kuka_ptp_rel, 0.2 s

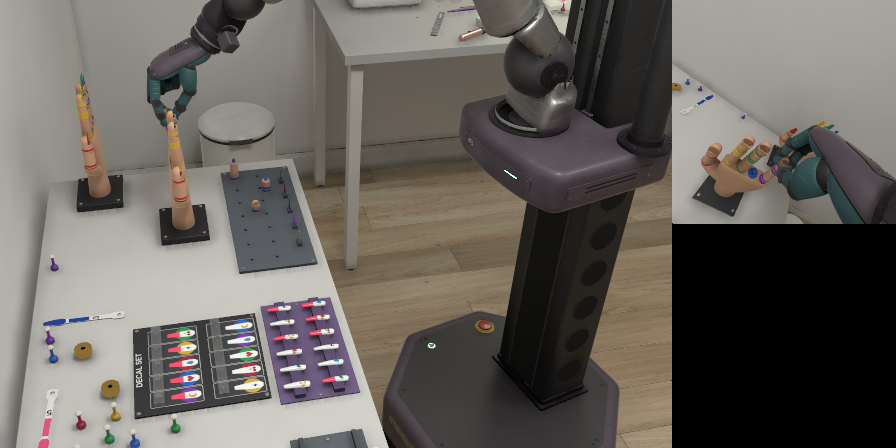R joints 10 36 -26 89 -121 -26 123, 622 -253 972, 8 -2 -100, 96 -28 8, 0, tips 14 46 121, 27 61 127, 6 49 122, -10 43 56, -22 41 51. Torso joints 653. Base. Camera 922 966 1629, -37 -72 -58, -90 44 1

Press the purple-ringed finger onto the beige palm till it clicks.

PTP_REL {A1 6.79, A2 -2.32, A3 9.11, A4 4.12, A5 10.90, A6 5.72, A7 -14.22}
